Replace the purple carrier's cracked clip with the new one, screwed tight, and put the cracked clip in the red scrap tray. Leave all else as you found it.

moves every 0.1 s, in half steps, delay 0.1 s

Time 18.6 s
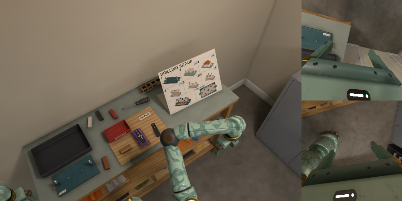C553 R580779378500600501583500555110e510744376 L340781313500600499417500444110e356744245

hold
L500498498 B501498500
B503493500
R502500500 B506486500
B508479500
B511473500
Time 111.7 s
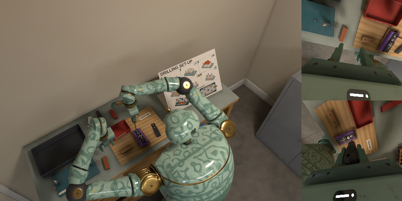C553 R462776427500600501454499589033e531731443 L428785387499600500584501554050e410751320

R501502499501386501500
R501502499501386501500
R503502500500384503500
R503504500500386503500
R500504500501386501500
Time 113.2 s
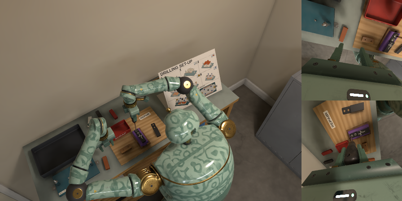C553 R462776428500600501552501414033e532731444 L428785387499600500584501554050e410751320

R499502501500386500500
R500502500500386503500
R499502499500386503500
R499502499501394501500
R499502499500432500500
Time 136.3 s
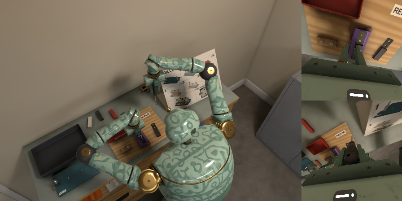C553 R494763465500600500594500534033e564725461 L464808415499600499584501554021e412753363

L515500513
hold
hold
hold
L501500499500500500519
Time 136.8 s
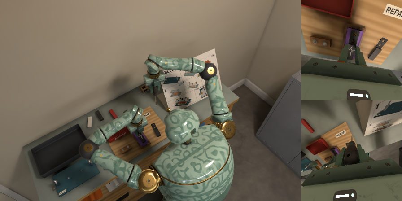C553 R494763465500600500594500534033e564725461 L467808418500600500584500554021e414753369

hold
hold
hold
L501504499
L501512499
L501518499501498501500
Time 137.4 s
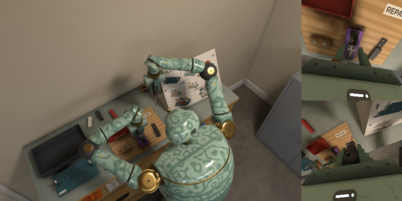C553 R494763465500600500594500534033e564725461 L467808418500600500584500554040e414753369

L501518499
L501512499
hold
hold
hold
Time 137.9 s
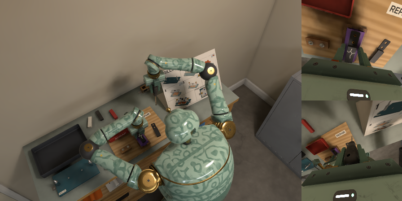C553 R494763465500600500594500534033e564725461 L467812418499600500584501554040e414755369

L501500499500500500497
hold
L500498500500500500497
L500498500
L501498499500500500497
hold
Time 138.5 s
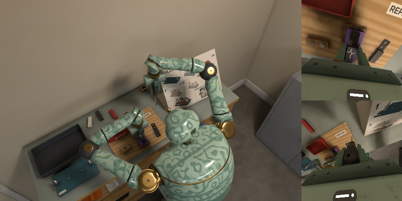C553 R494763465500600500594500534033e564725461 L467812418499600500584501554034e414755369

L501500499500500500497
hold
L500500500500500500497
hold
L501498499500500500497
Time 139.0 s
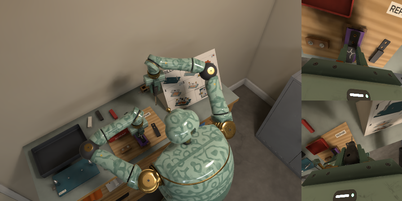C553 R494763465500600500594500534033e564725461 L467812418499600500584501554026e414755369

hold
L500496497
L499490499
L500482500
L501474499
L489474503500516500500
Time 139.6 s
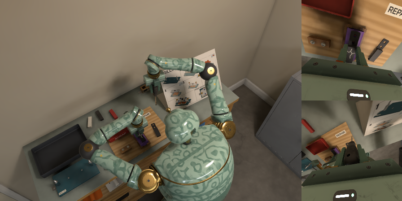C553 R494763465500600500594500534033e564725461 L467810418499600500584501555025e414754369

L466482511500546500500
L446490516500568500500
L438496519499578501500
L436498520499582501500
L436498520500584500500
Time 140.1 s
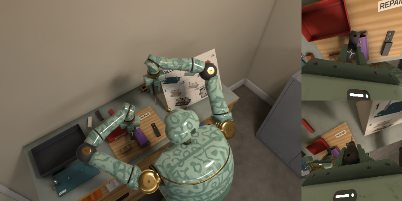C553 R494763465500600500594500534033e564725461 L455806422500600500600500504025e413751364

L436498520501584501500
L436498520500584503500
L439496518500580503500
L445498518500574500500
L455498514500560500500
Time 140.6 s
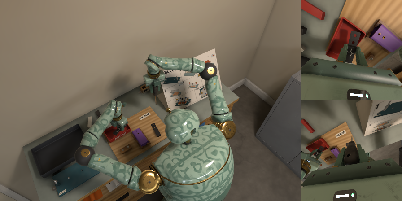C553 R494763465500600500594500534033e564725461 L437806427500600500574500433025e412750360

L470498510500542503500
L484498504500524503500
hold
hold
hold
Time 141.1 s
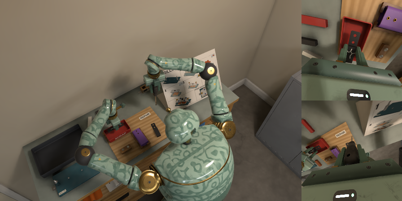C553 R494763465500600500594500534033e564725461 L431806429499600500553500415025e412749360

L501510499500498500500
L504524499
L504538499
L501542499
L499536499
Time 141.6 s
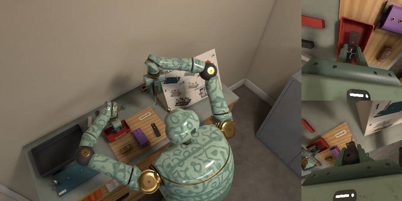C553 R494763465500600500594500534033e564725461 L432812429499600500554500416025e411752360

L501528499
L501518499
L501510499
L500504500
hold
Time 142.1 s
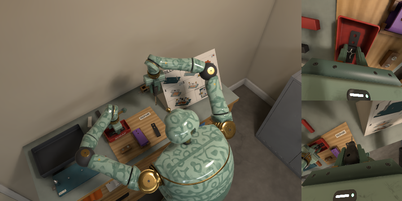C553 R494763465500600500594500534033e564725461 L432818429499600500554500416025e410756361

hold
hold
L501498499500500500510
hold
hold
hold
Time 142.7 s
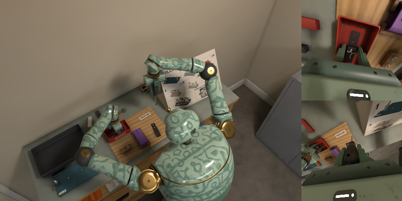C553 R494763465500600500594500534033e564725461 L432819429499600500554500416035e410756361

L501492499
L501478499
L501462499
L503452497500498500500
L521458499500486500500
L549474502500466500500e511482514
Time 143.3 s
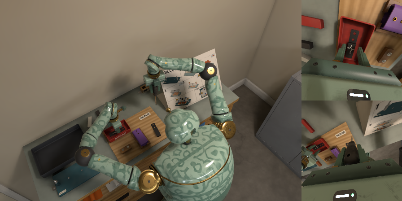C553 R494763465500600500594500534033e564725461 L432811429499600500554500416035e411752360

L578488502501448499500e515486527
L596496501501436499500e515498538
L605500501500430500500e519502548
L607500501501428499500
L610500501501426499500
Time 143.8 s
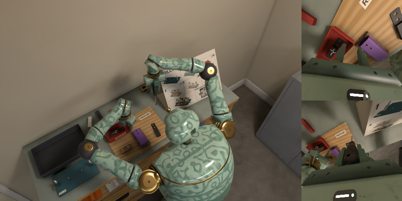C553 R494763465500600500594500534033e564725461 L453808430499600500588501452035e415749368

L609500503501426499500
L606500503501428499500
L602500501500432497500
L583508500500442497500
L557522501501460499500
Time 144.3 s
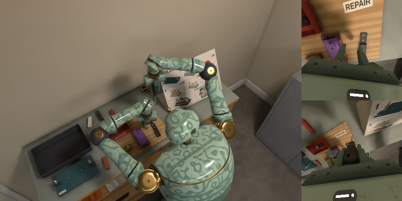C553 R494763465500600500594500534033e564725461 L482808431499600500598501519035e426751386

L534528500501476499500
L514526500
L501518499
L499508499500500500500
hold
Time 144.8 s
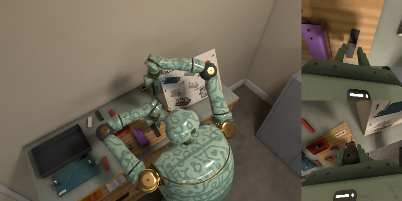C553 R494763465500600500594500534033e564725461 L491814431499600500592500538035e430755392

hold
L501510499500502500500
L501520501
L501522501500504500500
L501520501
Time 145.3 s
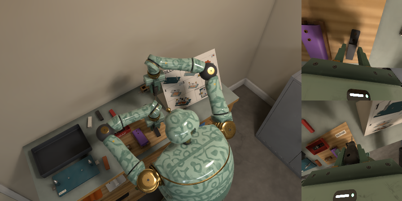C553 R494763465500600500594500534033e564725461 L491817431499600500593501538035e430757393

L501512499
L501502499
hold
hold
L500498500500500500496
hold
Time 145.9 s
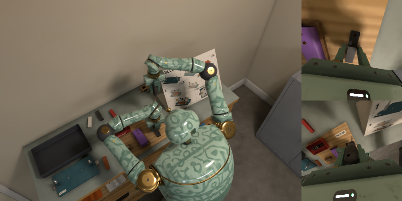C553 R494763465500600500594500534033e564725461 L491820431499600500593501536035e430758393

L501500499500500500496
hold
L501500499500500500496
hold
L500498500500500500496
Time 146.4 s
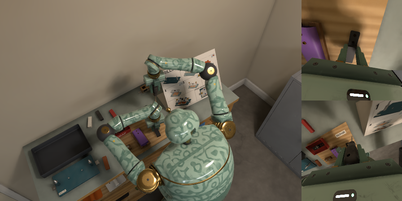C553 R494763465500600500594500534033e564725461 L491820431499600500593501536026e430758393

hold
L501496499
L501490499
L500480497
L500468497
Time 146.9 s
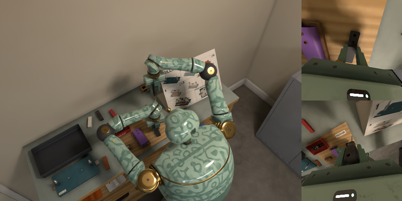C553 R494763465500600500594500534033e564725461 L491818431500600500593500536025e430758393

L494460494500498500500
L483456488500494500500
L465466478500488500500
L445484470500482500500
L438498465500480500500
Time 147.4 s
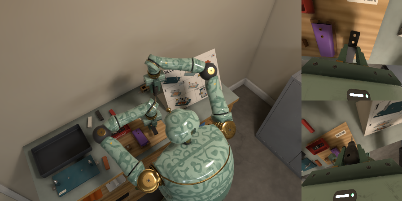C553 R494763465500600500594500534033e564725461 L485809428500600500590500543025e427752388

L442502467500482500500
L456500475499486501500
L471500484499490501500
L486500491
L496500496
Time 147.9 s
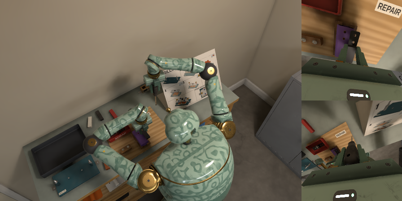C553 R494763465500600500594500534033e564725461 L473809421500600500584500555025e417754376

hold
hold
L494500494
L485502490
L479502484
L478504483
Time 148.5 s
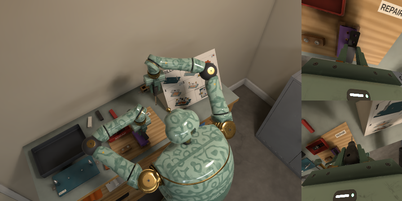C553 R494763465500600500594500534033e564725461 L471810420500600500584500555025e416754373

L485506487
L494508494
L499508499
L499506499
hold
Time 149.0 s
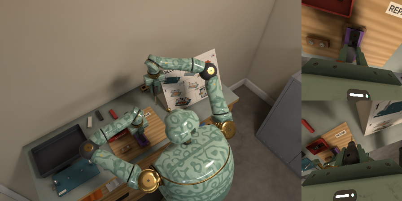C553 R494763465500600500594500534033e564725461 L467812418500600500584500554025e414755369

L501500499
hold
hold
L500500500500500500510
hold
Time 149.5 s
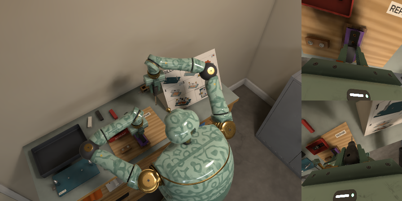C553 R494763465500600500594500534033e564725461 L467812418500600500584500554025e413756369

hold
L501498499
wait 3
L500488497
L494478491
L478478477
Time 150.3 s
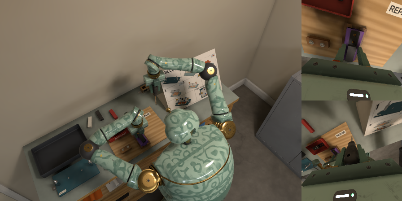C553 R494763465500600500594500534033e564725461 L467811417500600500584500554035e414755369

L460486461
L444494448
L439498443
L446504450
L460508461
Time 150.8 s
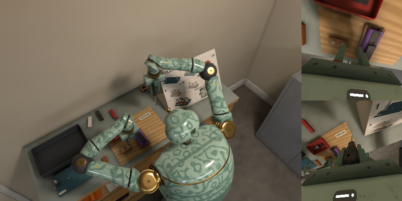C553 R494763465500600500594500534033e564725461 L454808406500600500584500554035e408755352

L478512477499502501500
L492514491
L499510499
hold
hold
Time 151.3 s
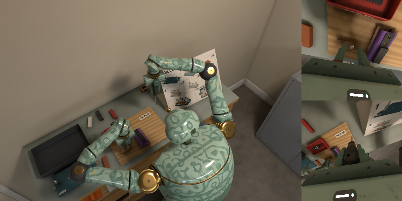C553 R494763465500600500594500534033e564725461 L449811402500600500584500554035e406758344

hold
L501498499501500501496
hold
L500498500500500500496
hold
L501500499500500500496
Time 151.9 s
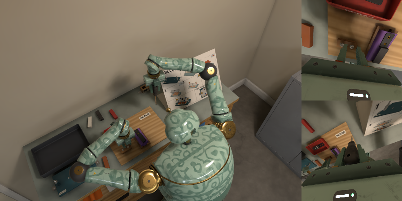C553 R494763465500600500594500534033e564725461 L449811402499600500584501554028e406758344

hold
L501500499500500500496
hold
L500498500500500500496
hold
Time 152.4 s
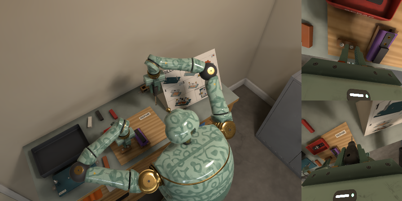C553 R494763465500600500594500534033e564725461 L449812402499600500584501554016e406758344

L501498499500500500496
hold
L501502499
L501508499
L501512499
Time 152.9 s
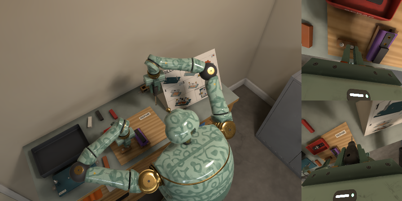C553 R494763465500600500594500534033e564725461 L450812402499600500584501554012e406758344

L503514500
L503512500500500500503
L501508499
L500502497500500500497
hold
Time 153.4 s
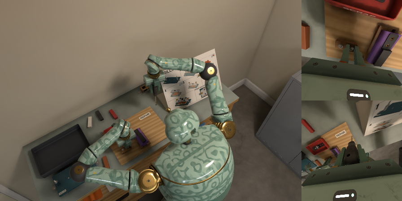C553 R494763465500600500594500534033e564725461 L450815402499600500584501554013e406760344

L500500500
hold
hold
hold
hold
L501500499500500500497
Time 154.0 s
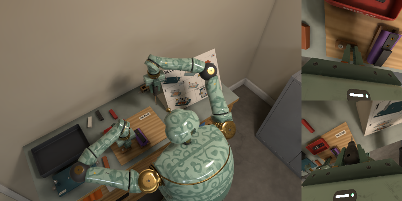C553 R494763465500600500594500534033e564725461 L450815402499600500584501554010e406760344

hold
hold
hold
L501500499500500500497
L501500499500500500505
L500496500
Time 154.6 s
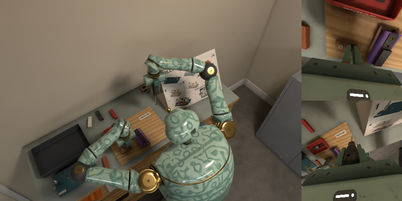C553 R494763465500600500594500534033e564725461 L450815402499600500584501554008e406760344

L500488500
L501476499
L501464499
L508462506
L519466523e512472530
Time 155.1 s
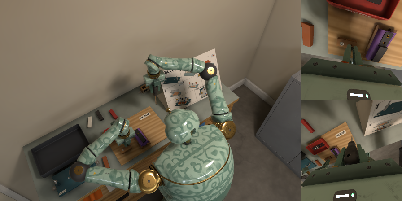C553 R494763465500600500594500534033e564725461 L450809402499600500584500554008e406758344

L533476543
L547490560
L551498564
L547500560
L536502543
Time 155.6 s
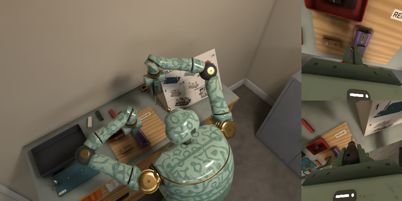C553 R494763465500600500594500534033e564725461 L461805416499600499584501554008e411752361

L521506524
L508506511
hold
hold
L501498499
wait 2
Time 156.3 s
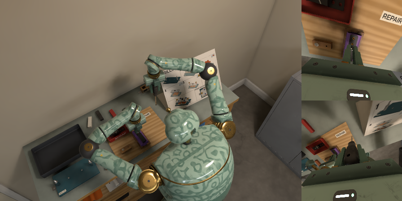C553 R494763465500600500594500534033e564725461 L465806421499600500584501554008e414752369

L501500499
L500504500
L499508504
L499508504
L499508504
L500508503
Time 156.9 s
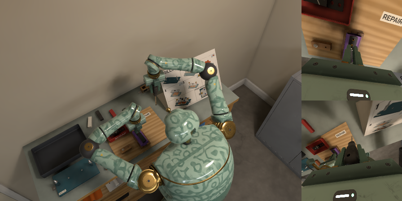C553 R494763465500600500594500534033e564725461 L464808422499600500584501554008e414753370

L500508503
L500508500
L501508499
L501498499
hold
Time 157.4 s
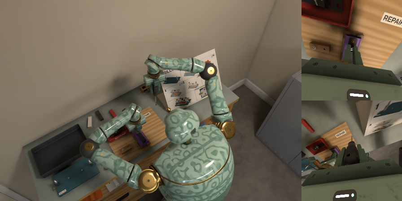C553 R494763465500600500594500534033e564725461 L464810422499600500584501554008e414754370

hold
hold
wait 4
L500496497
hold
L501500499
